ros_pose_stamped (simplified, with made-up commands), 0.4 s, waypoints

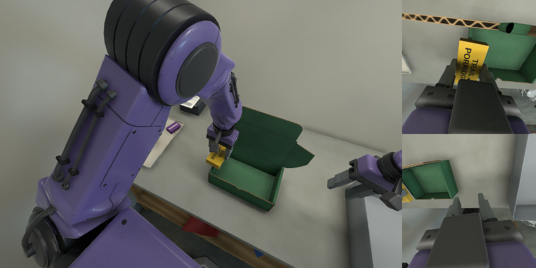R 503 -160 201, -3 25 -97, 10 -96 -25, 42. L 470 201 127, 0 1 -100, 2 -100 -1, 54. Base. Head 34 49. Camera 115 44 663, 55 37 -75, 56 -83 0
right_pose: {position: {x: 0.5032, y: -0.1603, z: 0.2007}, orientation: {x: -0.990, y: -0.052, z: 0.007, w: 0.128}}
right_gripper: {position: 0.0424}
left_pose: {position: {x: 0.4701, y: 0.2010, z: 0.1274}, orientation: {x: -1.000, y: -0.011, z: 0.002, w: 0.004}}
left_gripper: {position: 0.0543}
base: {forward: 0.0000, left: 0.0000, turn_left: 0.000}
head: {pan: 0.597, tilt: 0.849}

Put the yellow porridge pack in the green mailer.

right_pose: {position: {x: 0.5032, y: -0.1604, z: 0.2004}, orientation: {x: -0.990, y: -0.052, z: 0.007, w: 0.129}}
left_pose: {position: {x: 0.4940, y: 0.0476, z: 0.1252}, orientation: {x: -0.999, y: -0.050, z: -0.001, w: 0.000}}
left_gripper: {position: 0.0522}
head: {pan: 0.595, tilt: 0.849}
